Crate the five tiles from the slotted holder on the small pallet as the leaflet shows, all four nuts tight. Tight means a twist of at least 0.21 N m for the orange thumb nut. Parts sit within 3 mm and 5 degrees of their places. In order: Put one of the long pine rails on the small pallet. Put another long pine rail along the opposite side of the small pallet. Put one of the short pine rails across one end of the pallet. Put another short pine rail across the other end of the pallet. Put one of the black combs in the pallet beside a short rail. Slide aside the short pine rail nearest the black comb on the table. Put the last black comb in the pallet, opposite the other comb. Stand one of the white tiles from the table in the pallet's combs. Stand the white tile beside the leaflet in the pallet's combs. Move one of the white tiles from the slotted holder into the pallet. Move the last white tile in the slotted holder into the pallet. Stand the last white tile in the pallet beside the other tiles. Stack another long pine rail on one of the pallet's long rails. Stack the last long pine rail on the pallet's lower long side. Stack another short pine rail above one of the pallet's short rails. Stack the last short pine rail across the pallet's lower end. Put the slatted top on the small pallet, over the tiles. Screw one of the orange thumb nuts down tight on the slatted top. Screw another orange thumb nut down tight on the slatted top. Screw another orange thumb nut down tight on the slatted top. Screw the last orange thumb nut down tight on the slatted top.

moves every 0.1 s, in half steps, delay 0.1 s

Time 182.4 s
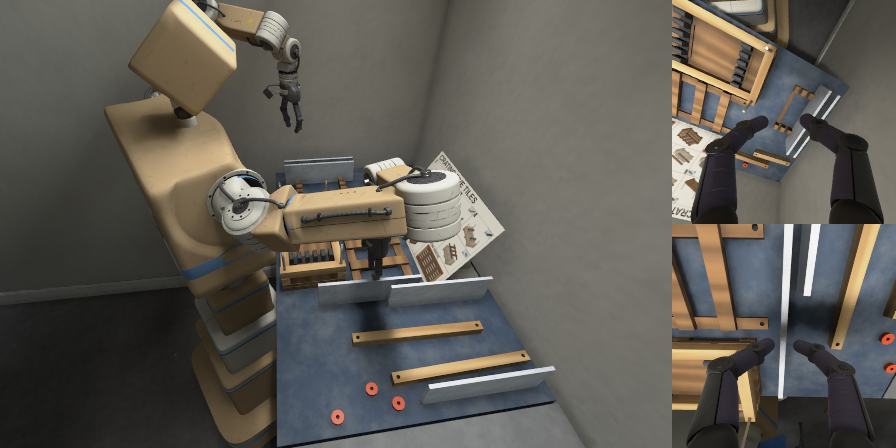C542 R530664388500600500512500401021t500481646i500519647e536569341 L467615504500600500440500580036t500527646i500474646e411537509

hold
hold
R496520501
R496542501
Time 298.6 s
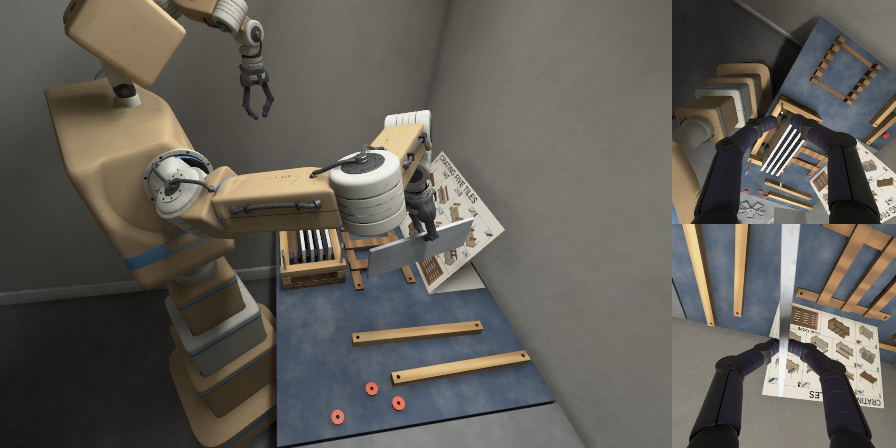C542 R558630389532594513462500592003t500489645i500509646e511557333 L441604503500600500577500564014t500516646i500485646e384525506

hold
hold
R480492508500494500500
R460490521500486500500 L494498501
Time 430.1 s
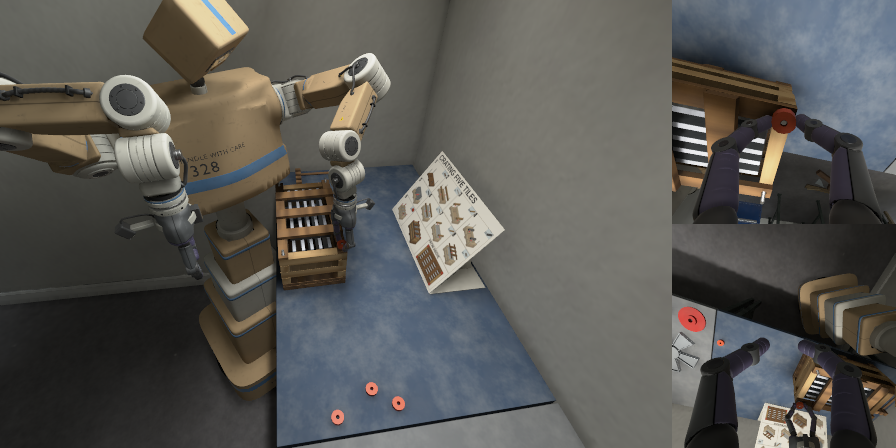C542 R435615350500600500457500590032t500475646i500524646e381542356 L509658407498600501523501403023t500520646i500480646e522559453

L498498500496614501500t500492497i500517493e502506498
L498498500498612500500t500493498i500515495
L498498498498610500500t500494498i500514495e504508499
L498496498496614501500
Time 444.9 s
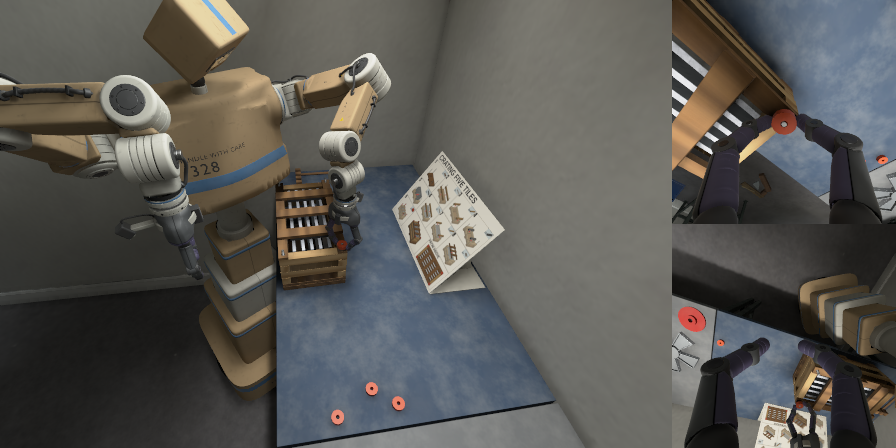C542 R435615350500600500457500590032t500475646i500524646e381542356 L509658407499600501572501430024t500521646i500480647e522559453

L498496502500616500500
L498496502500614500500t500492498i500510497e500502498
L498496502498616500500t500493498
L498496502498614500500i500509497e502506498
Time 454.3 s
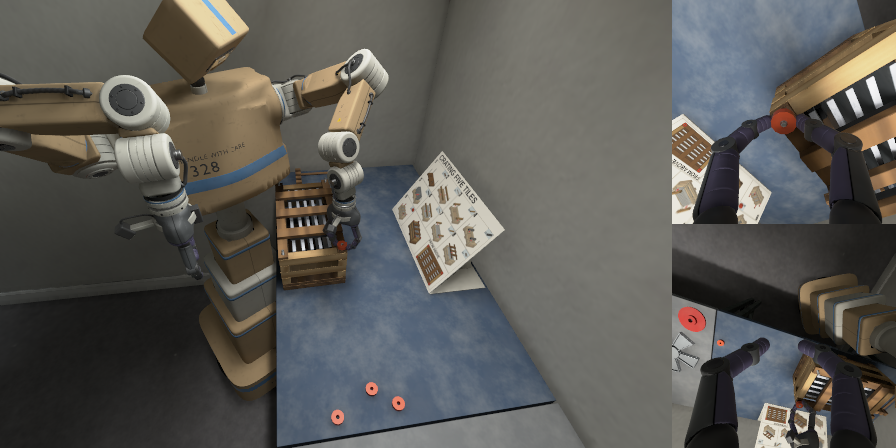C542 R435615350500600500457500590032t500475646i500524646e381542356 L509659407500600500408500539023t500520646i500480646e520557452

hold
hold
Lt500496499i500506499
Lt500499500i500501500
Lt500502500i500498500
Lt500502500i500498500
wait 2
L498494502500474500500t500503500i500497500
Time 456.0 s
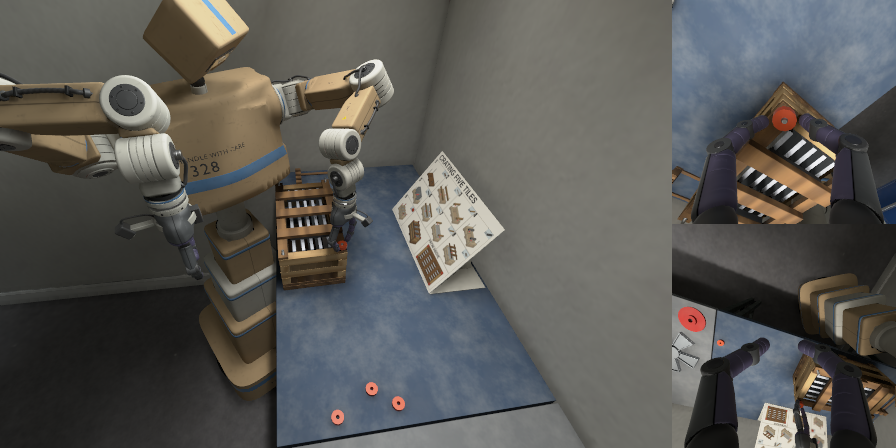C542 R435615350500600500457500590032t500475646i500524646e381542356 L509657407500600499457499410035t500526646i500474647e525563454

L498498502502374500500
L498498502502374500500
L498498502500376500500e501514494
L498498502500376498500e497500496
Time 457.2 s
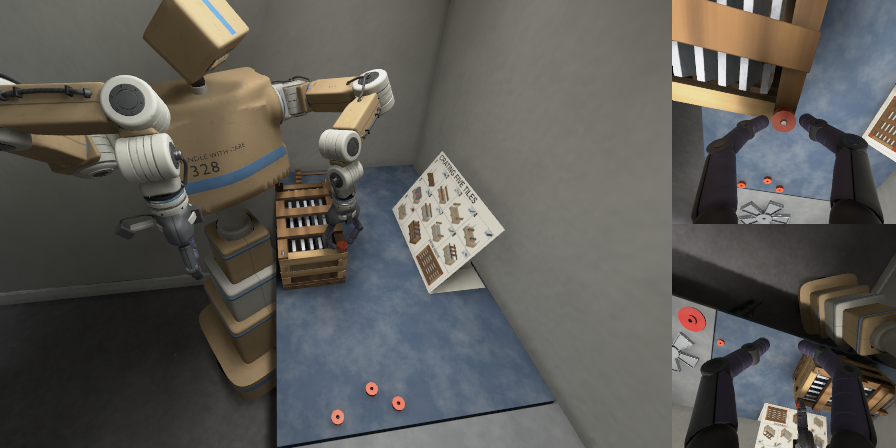C542 R435615350500600500457500590032t500475646i500524646e381542356 L509657407500600500580500560035t500526646i500474647e526567454

L498498502500378500500e498498498
L498498502500378500500
L498498502500374500500e502504500
L498500502500376500500
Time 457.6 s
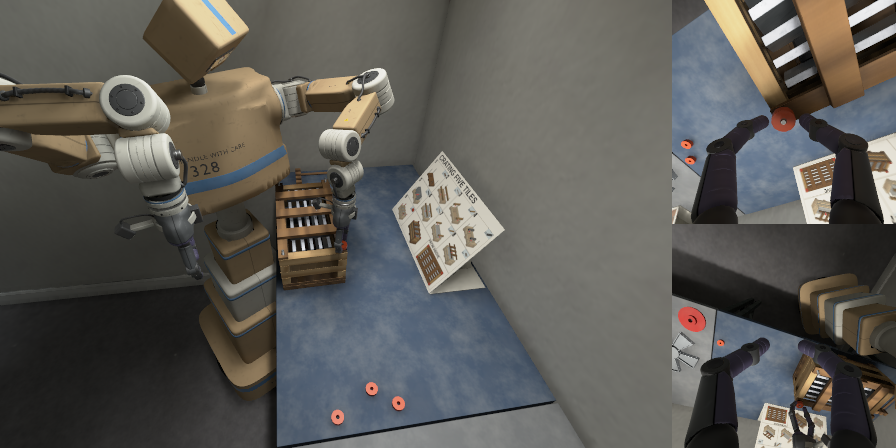C542 R435615350500600500457500590032t500475646i500524646e381542356 L509658407500600501505499600035t500526646i500474647e527567454

L498502502500376500500
L498506502500402500500e506518499
L500504502500446500500
hold
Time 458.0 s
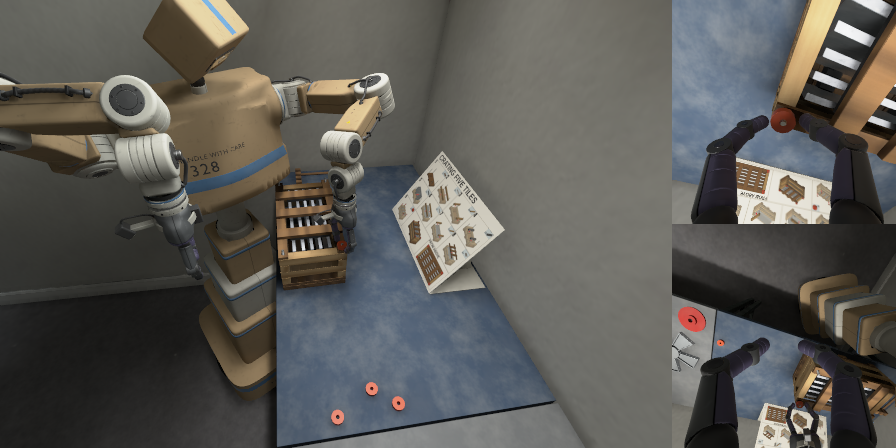C542 R435615350500600500457500590032t500475646i500524646e381542356 L509659407499600500443499582035t500526646i500474647e527570454

hold
hold
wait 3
Lt500495500i500506500
hold
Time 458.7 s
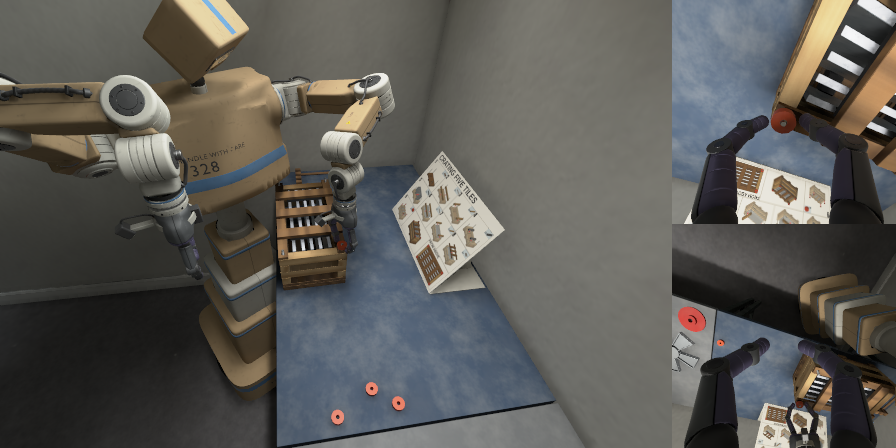C542 R435615350500600500457500590032t500475646i500524646e381542356 L509659407499600501442499582033t500525646i500475647e527570454

Lt500495500i500506500
Lt500495500i500501499
Lt500491497i500516494
Lt500481492i500530486
Lt500474487i500540478
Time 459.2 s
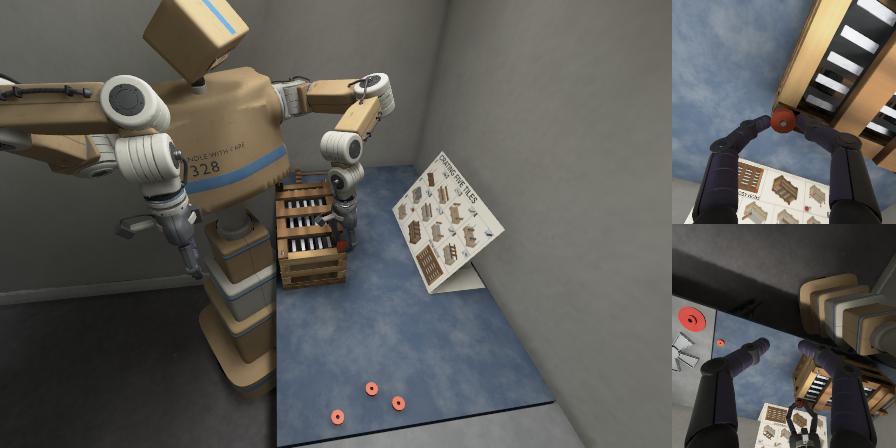C542 R435615350500600500457500590032t500475646i500524646e381542356 L509659407499600501442499582024t500520646i500479646e527570454

hold
L498496502498522500500t500474488i500539479
L499496504498562500500
L498496502498592500500t500475488
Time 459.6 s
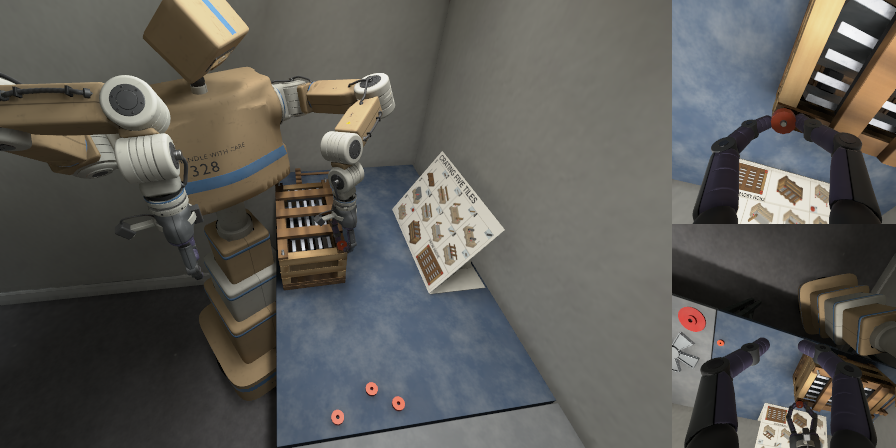C542 R435615350500600500457500590032t500475646i500524646e381542356 L509659407499600500459500591022t500519645i500480646e528569454

L498496502500602500500
L498496502500604500500t500476488i500537480e489480496
L498496502500606500500
L498496502498606500500
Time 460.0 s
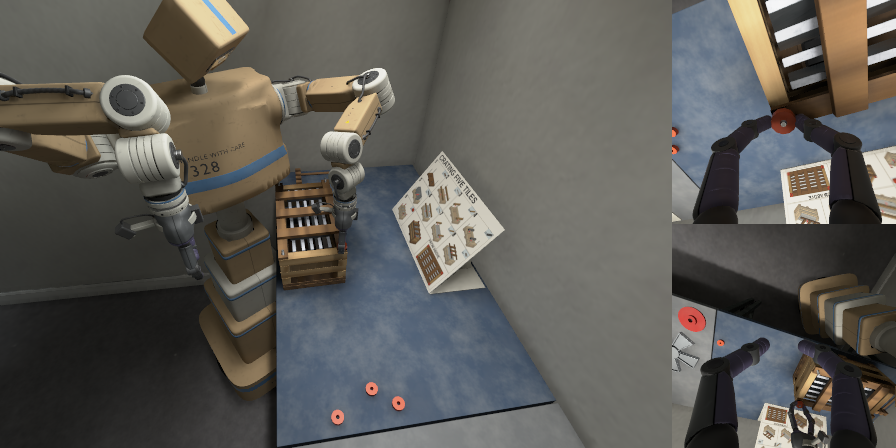C542 R435615350500600500457500590032t500475646i500524646e381542356 L509659407499600500530500595022t500519645i500480646e526566454

L498496502498604500500
L499496504500604500500e487480496
L498496502500606500500
L496496503500584500500t500475488i500539479
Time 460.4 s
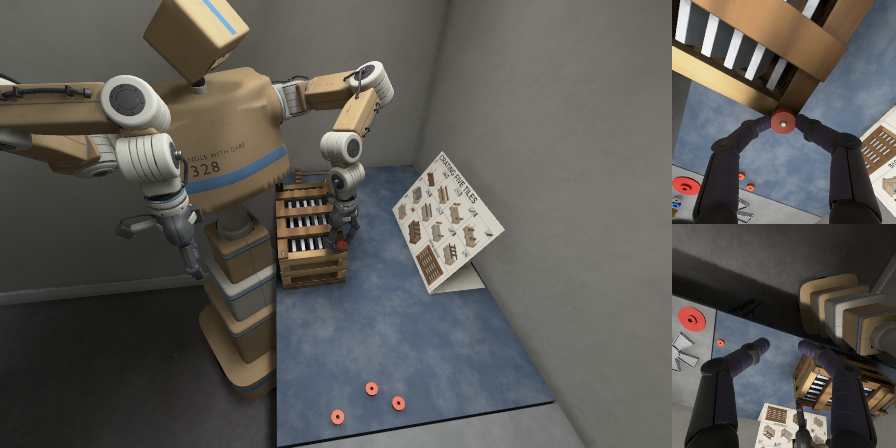C542 R435615350500600500457500590032t500475646i500524646e381542356 L509659407499600500587501549022t500519645i500480646e524562453

L499494504500542500500
hold
hold
hold
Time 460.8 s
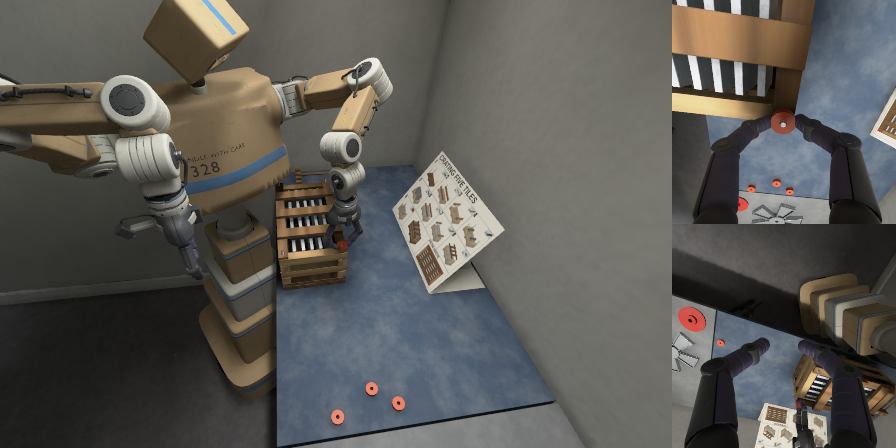C542 R435615350500600500457500590032t500475646i500524646e381542356 L509659407499600501595501532022t500519645i500480646e523561453

L496496503498542500500t500476489i500538480
L496496503498584500500
L499496504498608500500
L499496504498610500500e493494497
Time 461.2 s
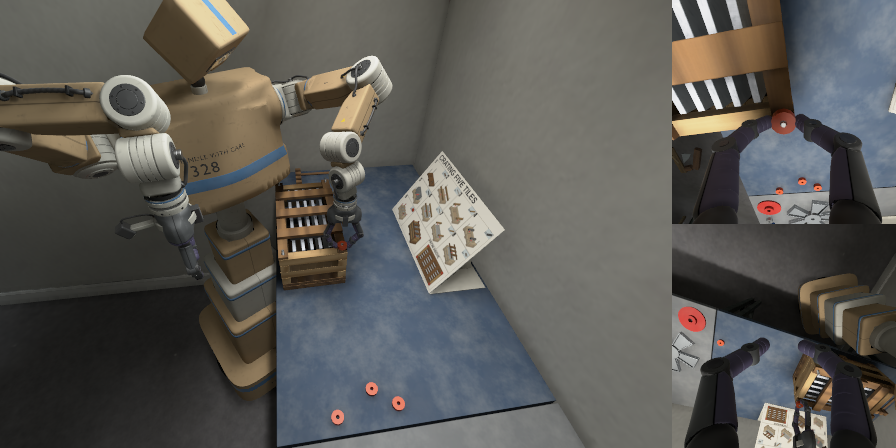C542 R435615350500600500457500590032t500475646i500524646e381542356 L509659407499600500599501486022t500519645i500481646e522560453

L499496504498608500500i500536481e502506498
L499496504498610500500
L499496504498610500500t500477489i500535482e502506498
L499496504500610500500
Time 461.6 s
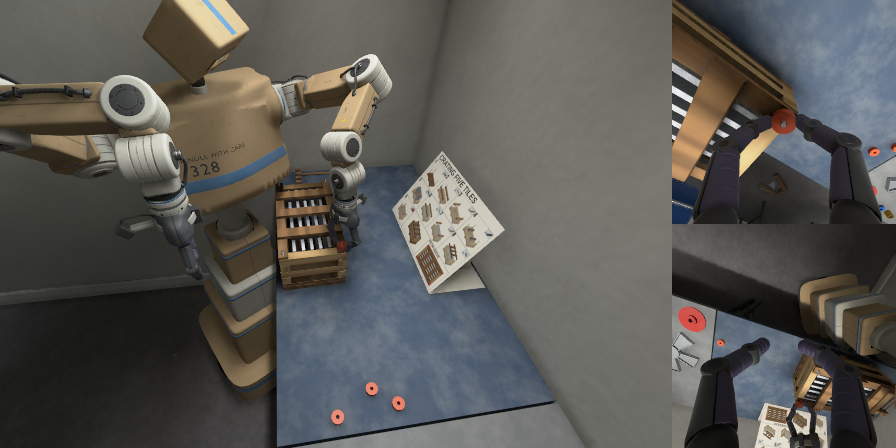C542 R435615350500600500457500590032t500475646i500524646e381542356 L509659407498600500561501421022t500519645i500481646e523560453

L499496504500608500500i500534482e499504496
L499496504498610500500i500534483
L499496504498612500500e502506500
L499496504498612500500
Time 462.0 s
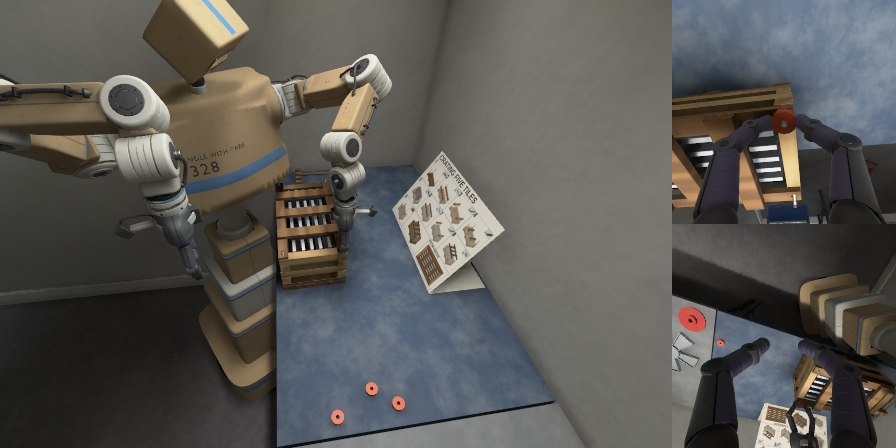C542 R435615350500600500457500590032t500475646i500524646e381542356 L509659407498600500489500401022t500520645i500481646e522560453

L499496504498610500500e497502496
L499494504498610500500e499502496
L499496504498610500500
L498496502498610500500e499504496
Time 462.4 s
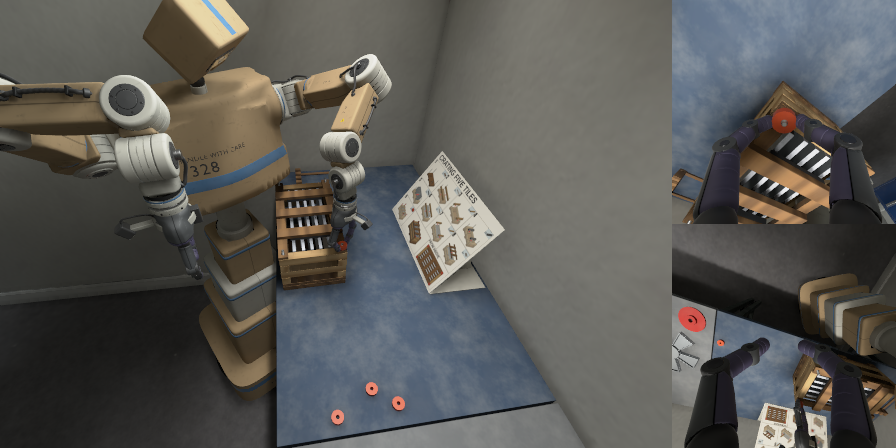C542 R435615350500600500457500590032t500475646i500524646e381542356 L509659407498600501423499436022t500520645i500481646e522560453

L498494502498610500500
L500496502500608500500i500532484e499506496
L498496502500612500500
L498496502498602500500
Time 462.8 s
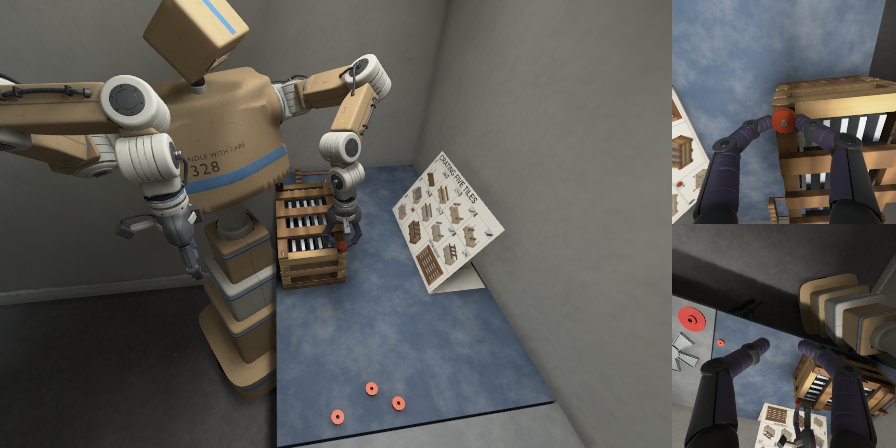C542 R435615350500600500457500590032t500475646i500524646e381542356 L509659407499600501400499508021t500519645i500481646e522560452

L498494502498568502500
L498496502500530502500
hold
hold
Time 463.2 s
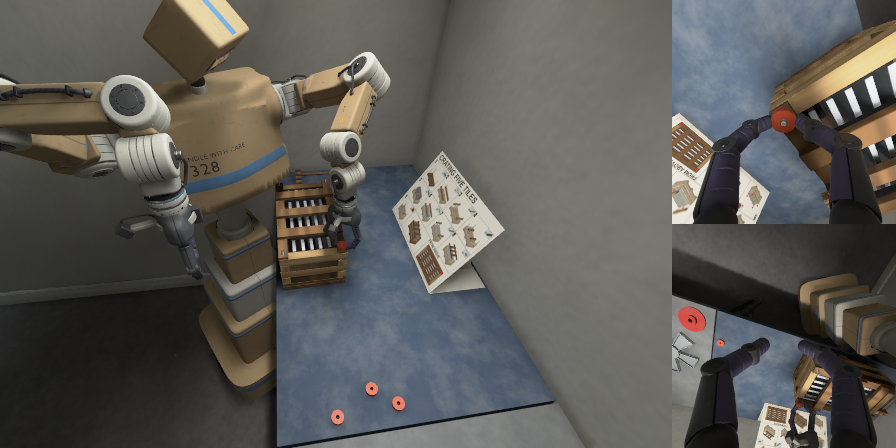C542 R435615350500600500457500590032t500475646i500524646e381542356 L509659407498600501407498537021t500519645i500481646e521558452

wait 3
L498494500
hold
hold
Lt500483493i500525489
Lt500494498i500509497
Lt500501500i500499500
Lt500503500i500497500
hold
hold
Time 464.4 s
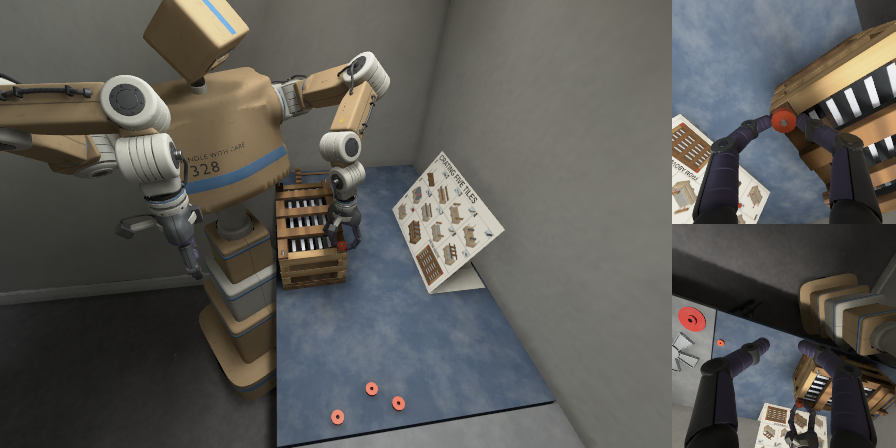C542 R435615350500600500457500590032t500475646i500524646e381542356 L509659407498600501407498538027t500522646i500478647e521558452

L498498502500492498500t500502500i500497500
L499494504497452496500
L497490505497410496500t500502500i500497500
L499490504498388498500t500502500
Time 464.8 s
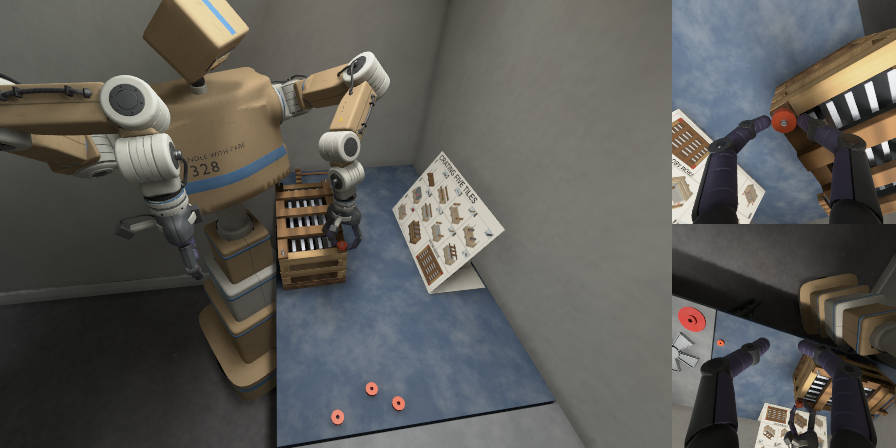C542 R435615350500600500457500590032t500475646i500524646e381542356 L509658407500600500401500517032t500524646i500476647e522559453

L498496502500382500500
L498498502500380500500i500499500
L498498502500380500500
L498498502500382500500
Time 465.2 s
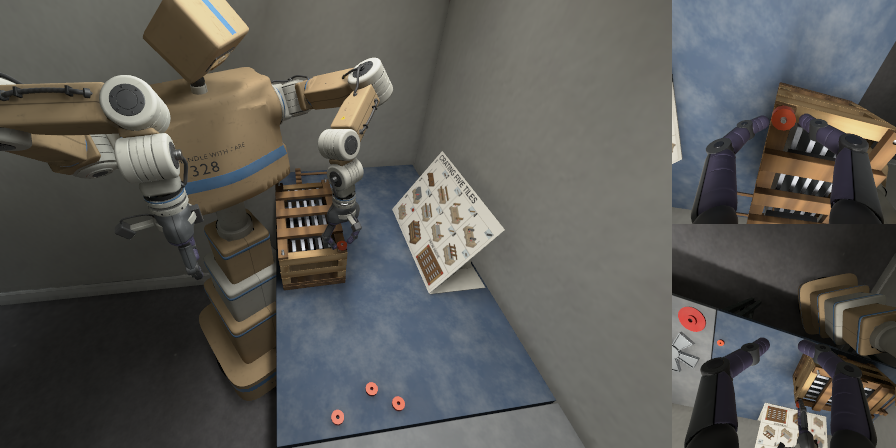C542 R435615350500600500457500590032t500475646i500524646e381542356 L509657407500600500421500439035t500526646i500474647e525563454

L498498502502378500500
L498496502502378500500
L498498502500380500500e501514496
L498498502500382498500e497500496
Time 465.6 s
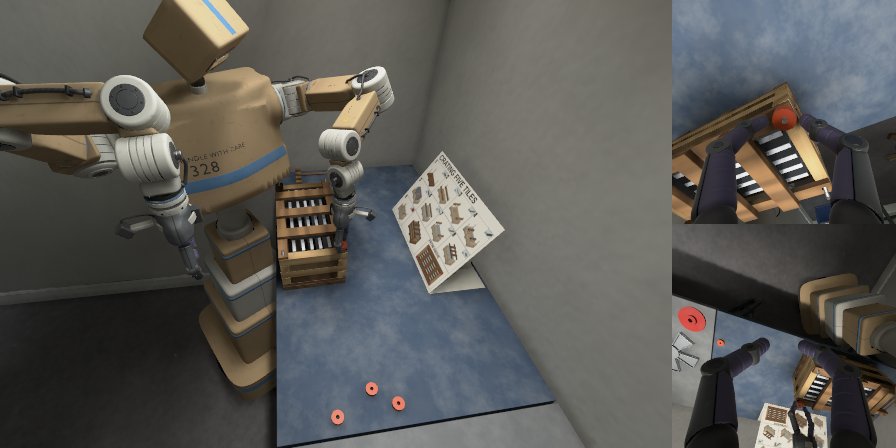C542 R435615350500600500457500590032t500475646i500524646e381542356 L509657407500600500495500400035t500526646i500474647e527567454

L498498502500382498500
L498500502500380500500e497504494
L498506502500386500500e497502496
L500504500500428500500
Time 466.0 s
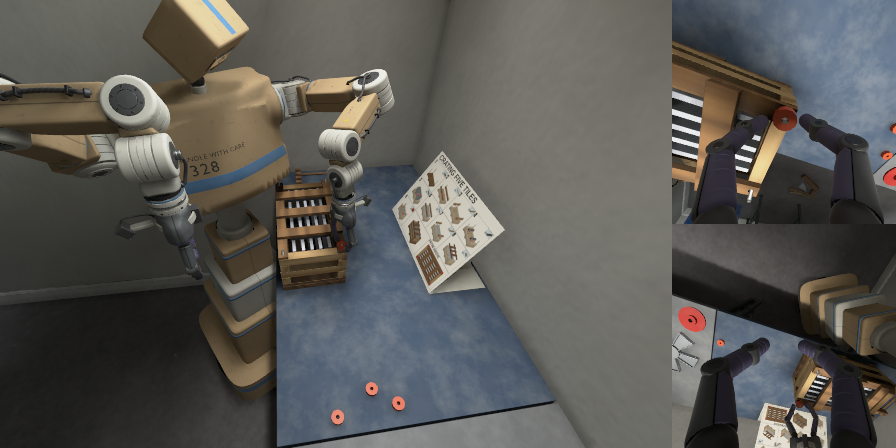C542 R435615350500600500457500590032t500475646i500524646e381542356 L509658407500600500571500429035t500526646i500474647e526567453

L498502502500470500500
hold
hold
hold
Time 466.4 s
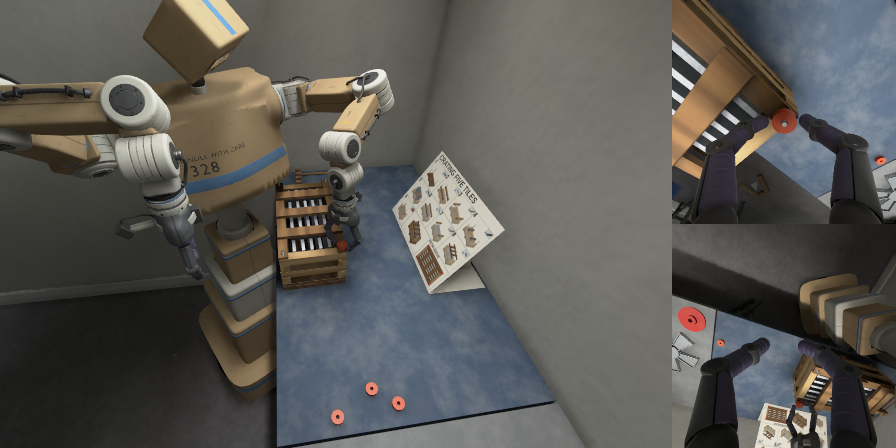C542 R435615350500600500457500590032t500475646i500524646e381542356 L509659407500600501585500447035t500526646i500474647e526568453

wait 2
Lt500496500i500505500
hold
Li500505500
Lt500501500i500505500
L498498500t500499500i500501500
Lt500489497i500516494
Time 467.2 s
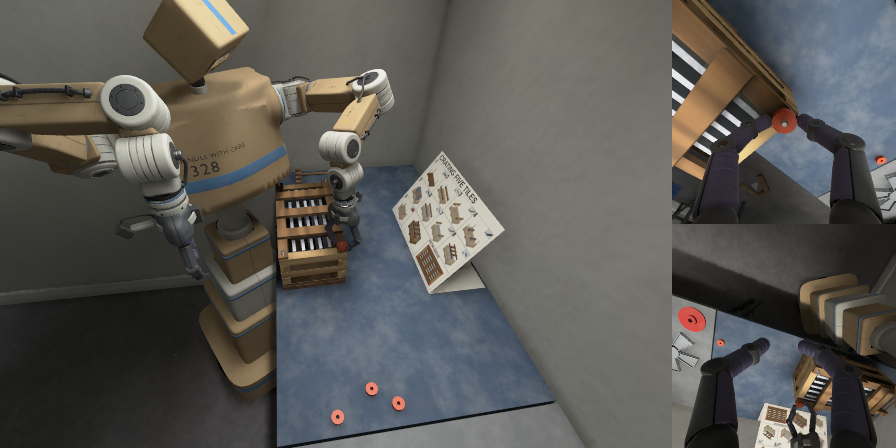C542 R435615350500600500457500590032t500475646i500524646e381542356 L509659407500600501585500447028t500524646i500479647e526568453

Lt500479492i500530486
Lt500473487i500539478
L498496502500522500500t500475488i500538479
L498496502500562500500t500474488i500538479
L498498502500492500500
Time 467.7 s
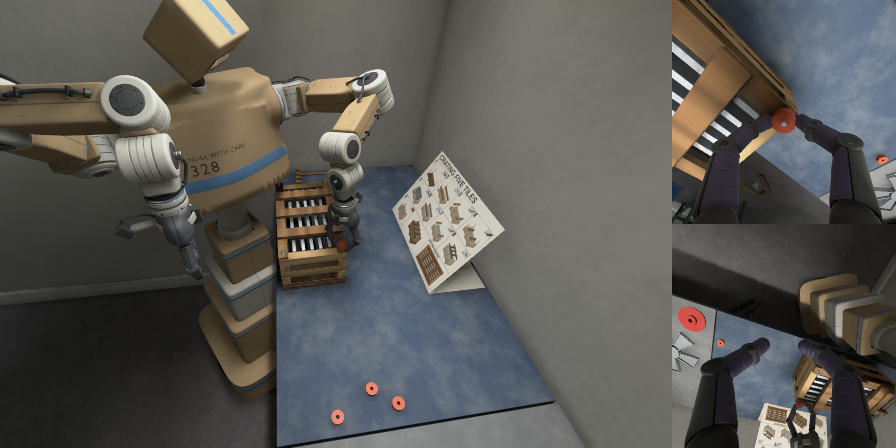C542 R435615350500600500457500590032t500475646i500524646e381542356 L509659407500600501578500438023t500520645i500481646e526567453

hold
hold
hold
hold
